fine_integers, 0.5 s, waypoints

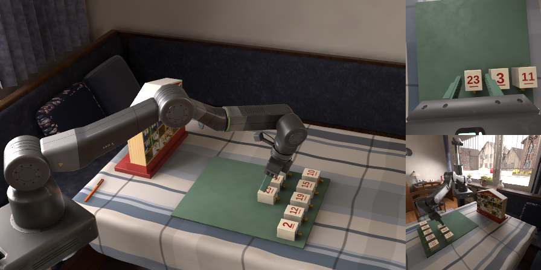R 678 -353 78, -12 32 -94, 93 37 0, 55. Base. Camera -463 -1225 1134, 60 61 -52, 69 -72 -5
67834,-35294,7795,-15994,-23475,-2830,5455,0,0,0

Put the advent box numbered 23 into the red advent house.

67794,-35605,2760,-16198,-23333,-2870,5454,-17,-1,0
